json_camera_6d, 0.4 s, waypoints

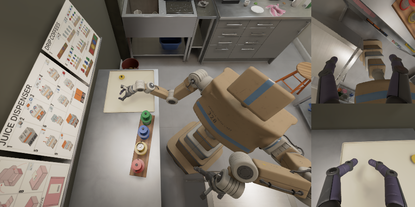R -283 -63 1181, -74 26 62, 8 -88 47, 26, tips 0 -22 146, 0 21 147. L 240 367 684, 0 46 89, -62 -70 37, 126, tips 0 75 146, 0 -74 147. Base. Camera 1134, 0 -46 -89
{"right": {"position": [-0.283, -0.063, 1.181], "rotation": [-0.668, -0.393, -0.632, 0.076, -0.881, 0.468], "gripper": 0.026, "thumb": [0.000, -0.022, 0.146], "index": [0.000, 0.021, 0.147]}, "left": {"position": [0.240, 0.367, 0.684], "rotation": [-0.785, 0.549, -0.286, -0.619, -0.695, 0.366], "gripper": 0.126, "thumb": [0.000, 0.075, 0.146], "index": [0.000, -0.074, 0.147]}, "base": [0.000, 0.000, 0.000]}

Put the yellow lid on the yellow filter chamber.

{"right": {"position": [-0.308, -0.174, 1.270], "rotation": [-0.618, -0.521, -0.588, 0.290, -0.847, 0.446], "gripper": 0.025, "thumb": [0.000, -0.022, 0.146], "index": [0.000, 0.020, 0.147]}, "left": {"position": [0.240, 0.367, 0.684], "rotation": [-0.785, 0.549, -0.286, -0.619, -0.695, 0.365], "gripper": 0.126, "thumb": [0.000, 0.075, 0.146], "index": [0.000, -0.074, 0.147]}, "base": [0.000, 0.000, 0.000]}
